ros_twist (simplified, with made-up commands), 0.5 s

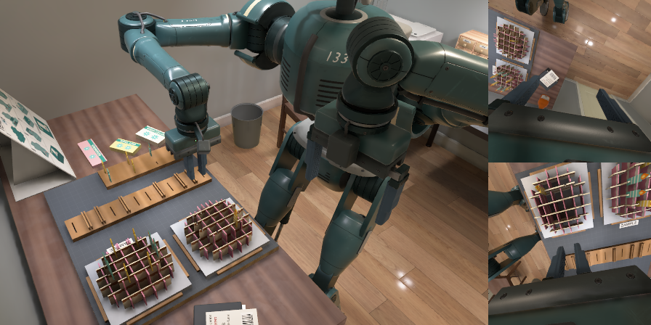R 387 -93 178, -1 -2 -100, 99 -16 0, 19. L 395 284 382, 0 0 -100, 0 100 0, 110. Base. Camera 778 477 771, -53 -56 -64, -73 69 0

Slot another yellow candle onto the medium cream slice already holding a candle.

right_twist: {linear: {x: 0.029, y: -0.237, z: -0.036}, angular: {x: 0.02, y: -0.01, z: 0.00}}
right_gripper: {position: 0.019}
left_twist: {linear: {x: 0.000, y: 0.000, z: 0.000}, angular: {x: 0.00, y: 0.00, z: 0.00}}
left_gripper: {position: 0.110}
cmd_vel: {linear: {x: 0.000, y: 0.000}, angular: {z: 0.000}}
